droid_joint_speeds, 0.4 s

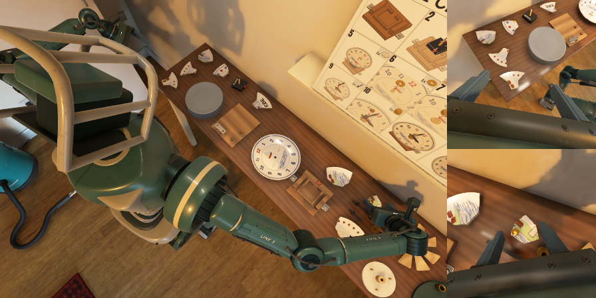R joints 7 63 23 43 -96 78 -75, 381 -704 31, 55 21 -81, 35 -94 0, 64. L joints 89 92 -86 113 -62 63 -46, 410 336 204, 32 -55 -77, -87 -49 -1, 110. Torso joints 375. Base. Camera 15 -349 906, 28 25 -93, 54 -84 -6

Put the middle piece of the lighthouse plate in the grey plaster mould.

[0.18, -0.04, -0.14, -0.16, -0.03, -0.04, -0.08, 0.42, 0.00, 0.00, 0.00, 0.00, 0.00, 0.00, 0.00, 0.00, 0.000, 0.000, 0.000, 0.000]
